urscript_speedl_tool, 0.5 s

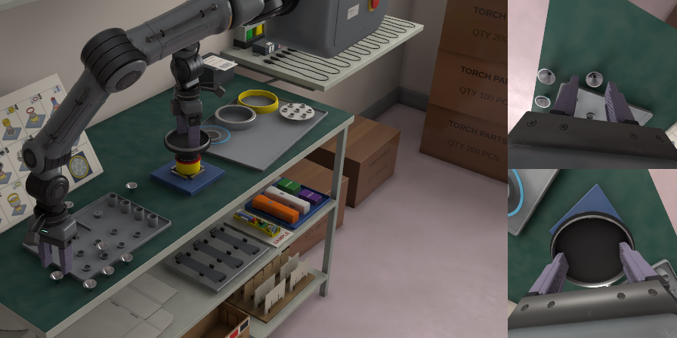R -140 993 1766, 0 100 0, 41 -1 -91, 83. L -399 1069 1297, 0 100 0, -91 0 41, 43. Base. Camera 1125, 2 53 85, 100 -4 0

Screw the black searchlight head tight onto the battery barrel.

speedl(in_tool([0.000, 0.000, -0.002, 0.00, -0.01, -2.00]), a=5) # right
rq_move(30) # right
speedl(in_tool([0.000, 0.000, 0.000, 0.00, 0.00, 0.00]), a=5) # left
rq_move(139) # left
set_base([0.000, 0.000, 0.000])
